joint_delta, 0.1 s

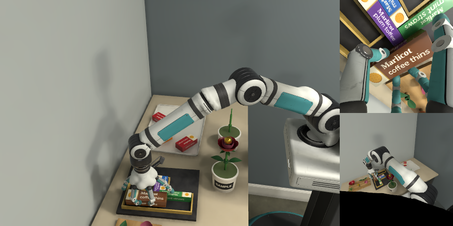R joints -24 57 65 1 59 -72, 678 280 67, -2 0 -100, -10 99 0, 53, tips 0 -35 147, 96 -31 142, 20 27 147, -20 27 146, -95 -31 142. Torso joints 677. Base. Camera 386 1023 1001, 20 -80 -57, -97 -22 -3

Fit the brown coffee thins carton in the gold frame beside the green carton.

R500510501500489500486t500505498i500500500m499496499r501495499l500500500 B500500500
